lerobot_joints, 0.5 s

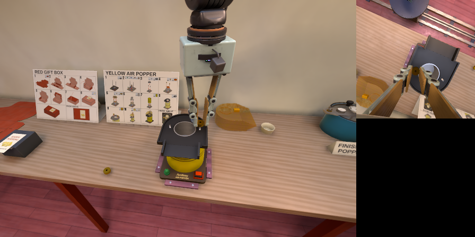R joints -30 27 111 0 42 -165, 620 346 217, 0 0 -100, -26 97 0, 23. Torso joints 52. Base. Camera 202 349 545, 77 13 -62, 14 -99 -3
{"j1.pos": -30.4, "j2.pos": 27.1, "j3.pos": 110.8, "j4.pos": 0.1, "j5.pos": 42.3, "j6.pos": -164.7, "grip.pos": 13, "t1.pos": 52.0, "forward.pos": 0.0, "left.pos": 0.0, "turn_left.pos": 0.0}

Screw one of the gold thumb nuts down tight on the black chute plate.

{"j1.pos": -30.4, "j2.pos": 27.7, "j3.pos": 111.5, "j4.pos": 0.1, "j5.pos": 40.8, "j6.pos": -164.6, "grip.pos": 1, "t1.pos": 52.0, "forward.pos": 0.1, "left.pos": 0.0, "turn_left.pos": 0.0}
